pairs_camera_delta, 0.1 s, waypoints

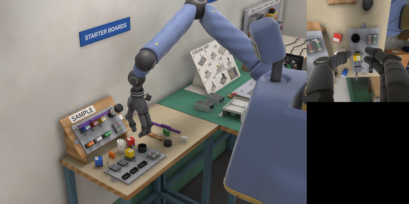R -69 131 1811, 1 89 45, 70 31 -64, 35, tips 0 -29 176, 15 29 177, -15 29 177. Camera 1069, -1 -89 -45

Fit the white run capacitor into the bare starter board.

position x=-50 y=-17 z=+14 rotation rx=-0.1 ry=+39.1 rz=+19.9 grip=+7 thumb thumb_x=+0 thumb_y=-4 thumb_z=+1 index index_x=+0 index_y=+3 index_z=+1 middle middle_x=+0 middle_y=+3 middle_z=+1
